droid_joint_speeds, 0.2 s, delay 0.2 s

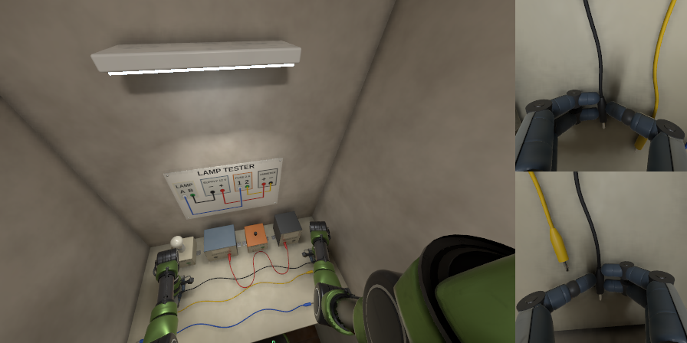R joints 25 8 67 -15 -113 -22, 380 -390 859, -1 -1 -100, 100 -6 -1, 7, tips 0 -15 128, 12 9 131, -12 10 131. L joints 10 5 71 -9 -115 -13, 394 293 860, -1 1 -100, -100 4 1, 7, tips 0 14 129, 12 -10 131, -12 -9 131. Torso joints 832. Base. Camera 111 -18 1843, 72 -16 -68, -22 -98 0

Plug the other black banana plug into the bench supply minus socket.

[0.00, 0.00, 0.00, 0.00, 0.00, 0.00, 1.00, 0.000, 0.018, -0.012, 0.000, -0.012, -0.007, 0.000, -0.017, -0.009, 0.00, 0.00, 0.00, 0.00, 0.00, 0.00, 1.00, 0.000, -0.025, -0.019, 0.000, 0.017, -0.014, 0.000, 0.017, -0.010, 0.001, 0.000, 0.000, 0.00]
